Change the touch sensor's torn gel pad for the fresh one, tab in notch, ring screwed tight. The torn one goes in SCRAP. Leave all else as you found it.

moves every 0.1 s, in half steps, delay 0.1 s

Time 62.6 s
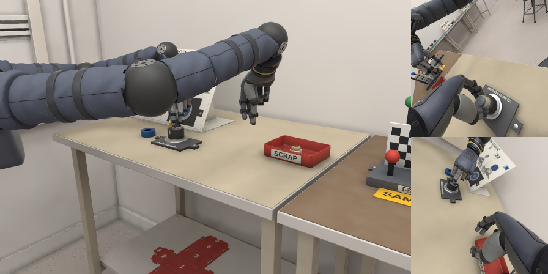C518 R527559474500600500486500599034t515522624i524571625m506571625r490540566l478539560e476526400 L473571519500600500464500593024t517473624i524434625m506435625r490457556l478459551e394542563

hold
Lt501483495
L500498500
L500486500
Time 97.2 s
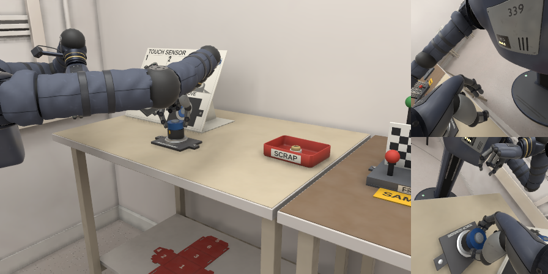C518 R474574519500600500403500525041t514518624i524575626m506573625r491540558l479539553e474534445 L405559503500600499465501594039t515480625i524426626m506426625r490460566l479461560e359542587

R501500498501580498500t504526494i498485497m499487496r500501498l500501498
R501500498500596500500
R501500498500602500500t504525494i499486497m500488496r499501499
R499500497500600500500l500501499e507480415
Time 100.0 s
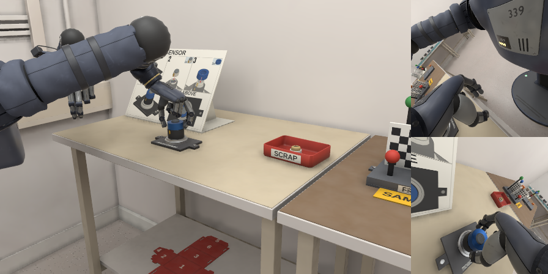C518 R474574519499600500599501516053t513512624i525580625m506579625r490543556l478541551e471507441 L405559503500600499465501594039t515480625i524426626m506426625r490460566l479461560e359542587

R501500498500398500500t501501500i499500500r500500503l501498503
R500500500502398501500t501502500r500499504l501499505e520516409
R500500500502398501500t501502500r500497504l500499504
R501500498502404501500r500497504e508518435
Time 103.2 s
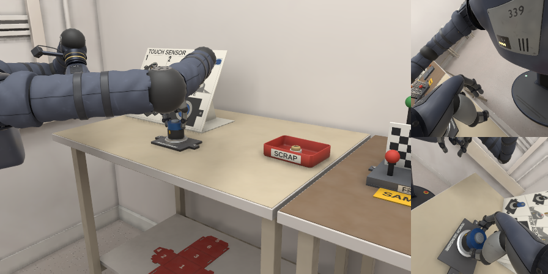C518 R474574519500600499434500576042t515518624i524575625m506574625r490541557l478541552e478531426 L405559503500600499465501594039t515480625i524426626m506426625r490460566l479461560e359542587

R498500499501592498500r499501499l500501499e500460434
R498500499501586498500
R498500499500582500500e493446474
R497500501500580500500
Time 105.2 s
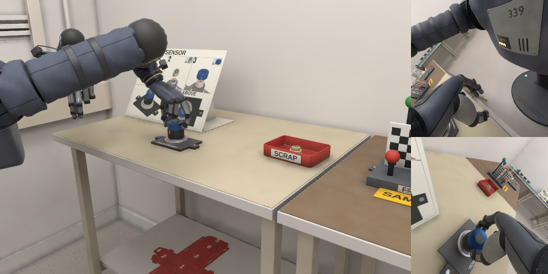C518 R474574518499600500591500458047t514515624i524578625m506577626r490543556l478542551e467509452 L405559503500600500465501594039t515480625i524426626m506426625r490460566l479461560e359542587

R500498500500458500500
R500498500500434500500i500501500
R501498498500412500500r500498502l500499501e522490427
R501500498500402500500t501501500r500499504l501498505
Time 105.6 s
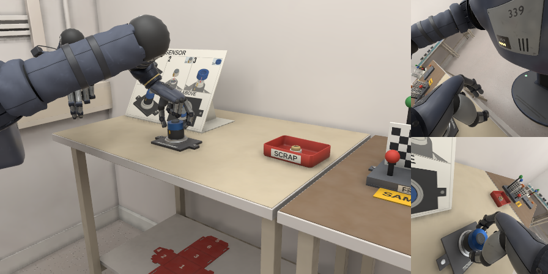C518 R474574519500600500600501505052t514512624i524580625m506579626r490542557l478542551e470507442 L405559503500600499465501594039t515480625i524426626m506426625r490460566l479461560e359542587

R501500498500398500500m501500500r500499503l500499503
R500498500502396501500r500499506l501499505e521518407
R500498500502398501500r500499505l501499504
R501498498502406501500t500501500r500500504e509516433
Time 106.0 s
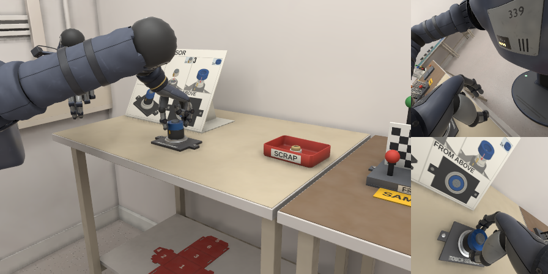C518 R473574519500600499568501573051t515513624i524580625m507579626r490540563l479540557e475510423 L405559503500600499465501594039t515480625i524426626m506426625r490460566l479461560e359542587

R501500498502416501500r500500502l500500502
R502500501502422501500r500500502
R502500501502426501500l500500501
R502500501502428501500
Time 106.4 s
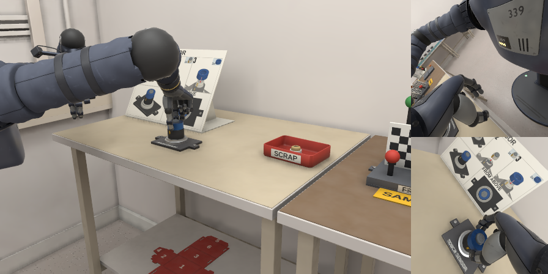C518 R473574519500600500514500599051t515514624i524580625m507579626r490540566l478539559e476515415 L405559503500600499465501594039t515480625i524426626m506426625r490460566l479461560e359542587

R502500501500424500500e512574507
R502500501500416500500e512604528
R503502499500408500500
R503502499500402500500
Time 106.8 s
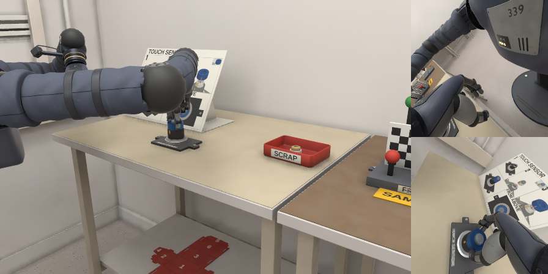C518 R474574518500600500454500589051t515514624i524580625m507579626r490540566l478539560e478532421 L405559503500600500465501594039t515480625i524426626m506426625r490460566l479461560e359542587

R497500501500398500500
R497500501500398500500
R499500502500400500500t500504500i500496500m500495500e479490603
R500500500498418499500t500505500i500495500
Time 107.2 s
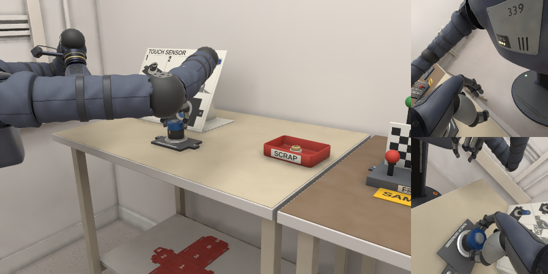C518 R474574519499600501405499532049t515515624i524579625m507578626r490540566l478539560e475535440 L405559503500600500465501594039t515480625i524426626m506426625r490460566l479461560e359542587

R500498500499440497500t500505500i500495500m500494500
R500498500499468497500t500499500i500498500m500499500
Rt500510498i499495499m500495498r500500499l500500499
R501500498498498499500t501522496i499490498m499491497r500500497l501500497
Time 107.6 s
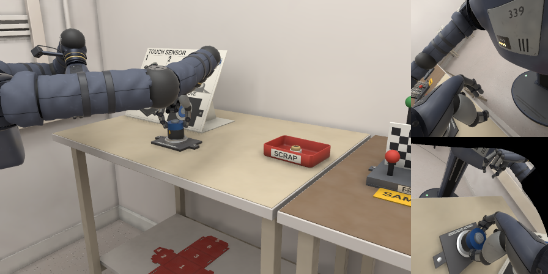C518 R473574519499600500400499505044t515516624i524576626m507575626r490540566l478539559e472533449 L405559503500600499465501594039t515480625i524426626m506426625r490460566l479461560e359542587

Rt502530492i498486497m499486495
Rr500500497l501501497
R500498500501502498500t503529493i499484497m500485496r500500497
R500498500501512498500r500500497l500500498
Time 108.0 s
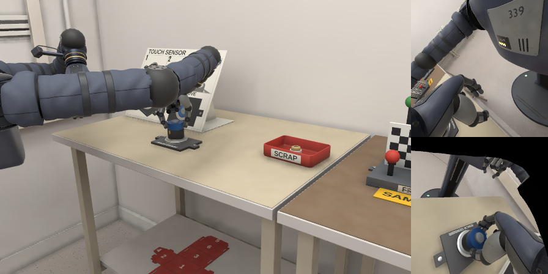C518 R474574519499600500400499505041t515518624i524575625m506574625r490540562l479540556e472533449 L405559503500600499465501594039t515480625i524426626m506426625r490460566l479461560e359542587

R501498498500524500500r500500497l500500498
R501500498500546500500e518500449
R501500498500566500500t503527493i498486497m500487496r500501497l500501498
R501500498500576500500t503526493i498487497l500501498
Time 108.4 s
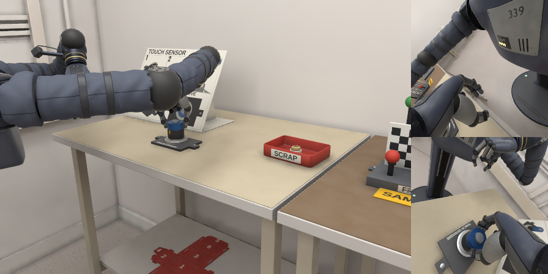C518 R474574519500600500407500537041t514518624i524574625m506574625r490540559l479540553e476534439 L405559503500600499465501594039t515480625i524426626m506426625r490460566l479461560e359542587

R501500498500574500500t503525494m500488496r500501498l500501498
R498500499500556500500r500501498e511492444
R498500499500536500500t504525494
R498498499500528500500
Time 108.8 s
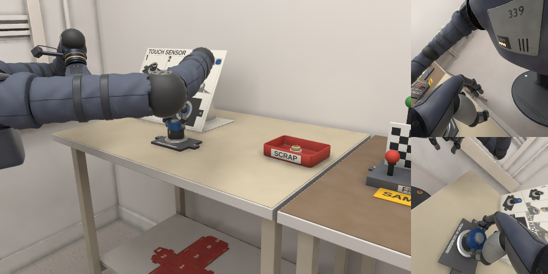C518 R474574519500600500430500572041t514518624i524574625m507573625r490542556l478541551e478533427 L405559503500600499465501594039t515480625i524426626m506426625r490460566l479461560e359542587

R498498499500526500500r499502499
R498498499500524500500
R498498499500528500500
R498500499500546500500
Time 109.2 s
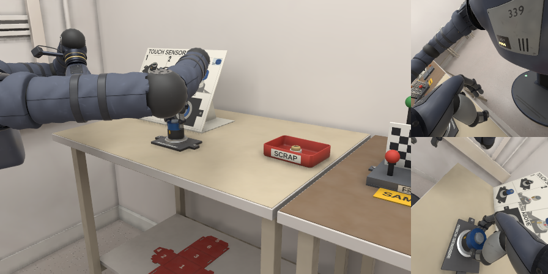C518 R474574519499600500446500584041t514517624i524574625m507573625r490543556l478541551e478532423 L405559503500600499465501594039t515480625i524426626m506426625r490460566l479461560e359542587

R498500499500566500500e500470457
R498498499501576498500
R496498499501576498500t504527494
R496500500500576500500
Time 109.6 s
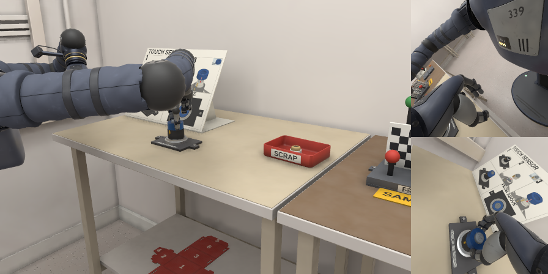C518 R474574518500600500496500600041t514517624i524574625m507573625r490543556l478541551e478525415 L405559503500600499465501594039t515480625i524426626m506426625r490460566l479461560e359542587

R497500501500576500500
R497498501500576500500
R497498501500576500500
R497500503498576499500
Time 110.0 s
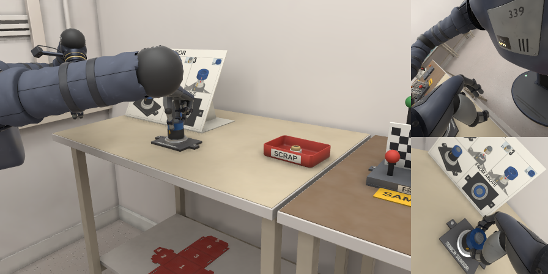C518 R474574518499600500557500582041t514517624i524574625m507573625r490543556l478541551e477520417 L405559503500600500465501594039t515480625i524426626m506426625r490460566l479461560e359542587

R497500503498578499500e494474554
R497498503499578497500t506527493
R497498503499576497500
R497500503498576499500
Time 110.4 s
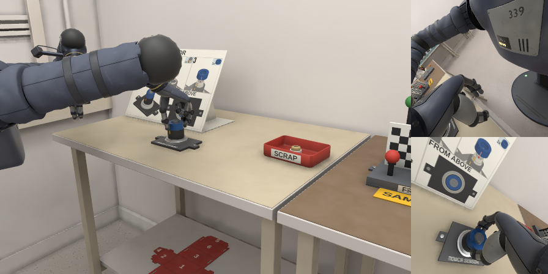C518 R474574518500600500590500544041t513517624i524574625m507573625r490543556l478541551e476516430 L405559503500600500465500594039t515480625i524426626m506426625r490460566l479461560e359542587

R499498504500578500500e484492575
R499498504498578499500t508528493m499487496
R499498504498574499500
R499498504498556499500e480490552
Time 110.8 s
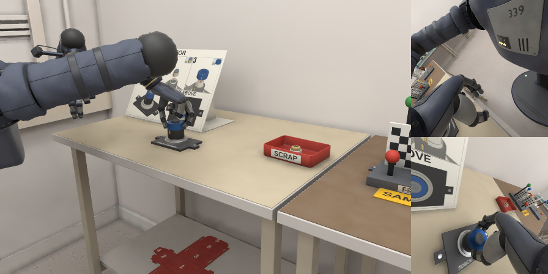C518 R474574518500600500599500490041t510518624i525574625m507574625r490543556l478541551e472516444 L405559503500600500465501594039t515480625i524426626m506426625r490460566l479461560e359542587

R499498504498538499500t512527493e480474535
R499498502500530500500e483476528
R499498502500528500500t515527494i497488498e484480524
R500500500500490500500e505508493
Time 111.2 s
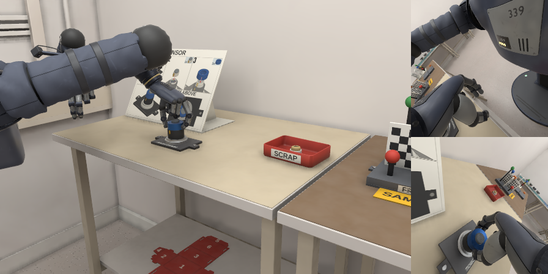C518 R474574518500600500595500467041t509518624i525574625m507575625r490543556l478541551e469511450 L405559503500600500465501594039t515480625i524426626m506426625r490460566l479461560e359542587

Rt517527493
hold
hold
hold
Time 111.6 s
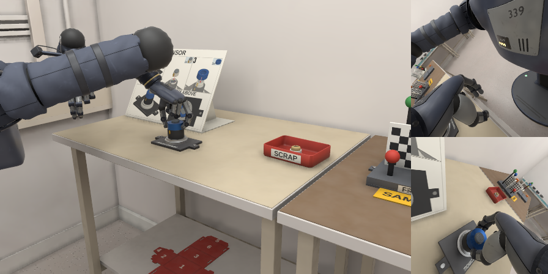C518 R474574518500600500597500477042t513518624i524574625m506574625r490543556l478541551e470513447 L405559503500600500465501594039t515480625i524426626m506426625r490460566l479461560e359542587

Rt507514498i499493499m499493499
Rt500499500i500499500m500499500
Rt500498500i500501500m500501500
Rt501498500i500503500m500503500
Rt502497500i500504500m500504500
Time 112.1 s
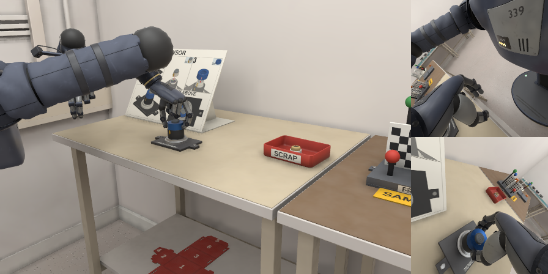C518 R474574518500600500597500476046t512515624i524576626m506576626r490543556l478541551e470513447 L405559503500600500465501594039t515480625i524426626m506426625r490460566l479461560e359542587

Rt502493500i500508500m500508500r500499502l500499502
Rr501496503l500499504
Rt501497500r500499505l500499503
Rr500499503l501498503
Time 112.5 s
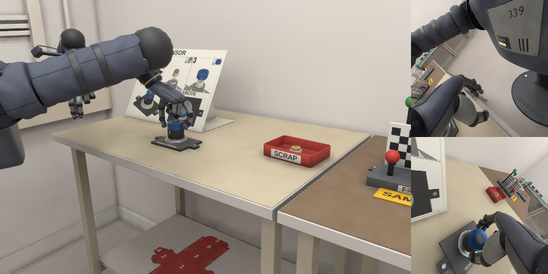C518 R474574518500600500597500476060t514509624i524583626m506583626r490541558l478540554e470513448 L405559503500600500465501594039t515480625i524426626m506426625r490460566l479461560e359542587

Rr500501505l501498503
R500490500t501493500i500508500m500508500l501499503
R500472500500498500500r500501503e494478498
R499450497500492500500r500500502l500500502e489452489
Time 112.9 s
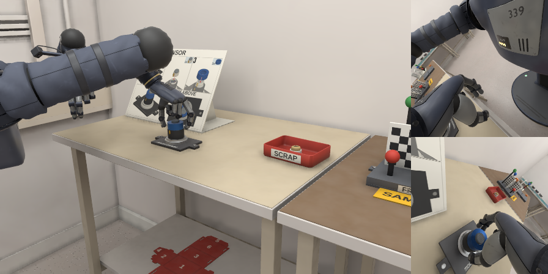C518 R474573518500600500597500476069t515505624i524589626m506589626r490541564l479539558e470511447 L405559503500600499465501594039t515480625i524426626m506426625r490460566l479461560e359542587

R497434492500482500500e491446475
R490428477500472500500r500499501e499454452
R483436455500468500500r500499501e505464431
R479446443500468500500
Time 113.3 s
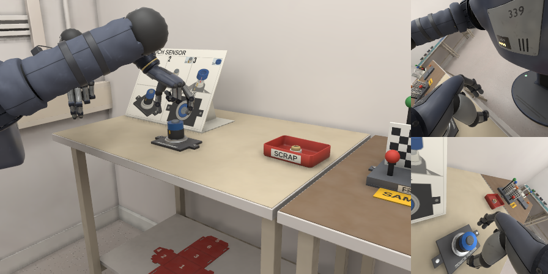C518 R472559515500600500600500492075t515502624i524592626m506592625r490541565l478538559e469501437 L405559503500600499465501594039t515480625i524426626m506426625r490460566l479461560e359542587

R478458440498472499500l501501500
R479466449498476499500
R484474459499482502500
R488480470499488502500
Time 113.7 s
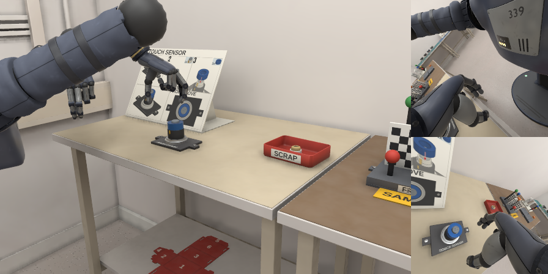C518 R468550503501600500599499512075t515502624i524592626m506592625r490540566l479539559e470498423 L405559503500600499465501594039t515480625i524426626m506426625r490460566l479461560e359542587

R492486477
R495490485
hold
hold
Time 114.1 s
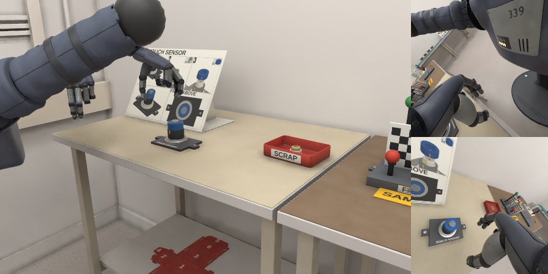C518 R466547498500600500599500515075t515502624i524592626m506592625r490540566l479539559e470498419 L405559503500600499465501594039t515480625i524426626m506426625r490460566l479461560e359542587

R500500500
hold
hold
hold
